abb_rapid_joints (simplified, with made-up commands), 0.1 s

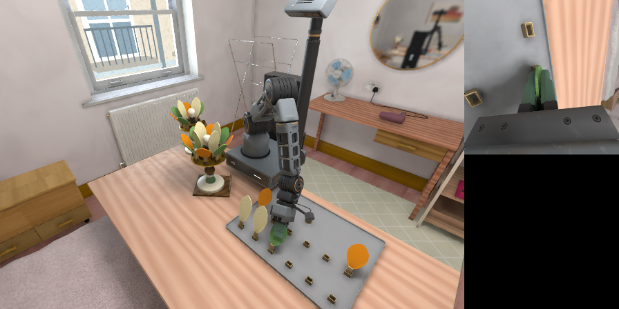R joints -60 39 118 -115 26 76, 367 384 880, 60 25 -76, 79 -1 62, 4. Torso joints 533. Base. Camera 859 657 1573, -58 -61 -54, -72 70 -1
MoveAbsJ [-60.0,38.7,118.4,-115.2,25.8,75.7], v10, fine, tool0;
g_MoveTo 4.3;
Set_torso [533.3];
Set_base [0.0,0.0,0.0];

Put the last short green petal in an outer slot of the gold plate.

g_MoveTo 1.2;
